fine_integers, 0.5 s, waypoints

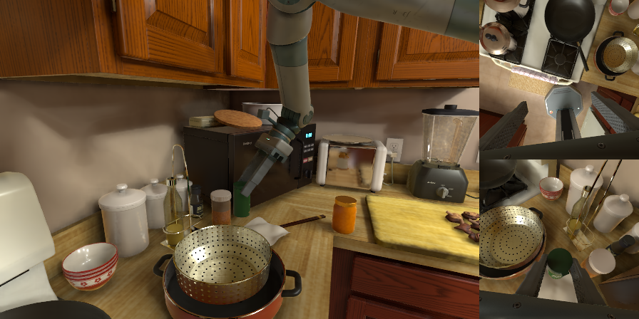R 536 -574 171, 59 14 -80, 22 -98 -1, 46. L 523 -8 549, 0 0 -100, 0 -100 0, 128. Camera 579 78 421, -5 -97 -25, -100 5 0
53553,-57371,17088,-28919,-3185,-9685,4593,52267,-845,54861,-31392,11,21,12800

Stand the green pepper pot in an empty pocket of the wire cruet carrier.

68442,-62494,15651,-29660,-598,-10023,4306,52279,-823,54836,-31405,8,14,12800
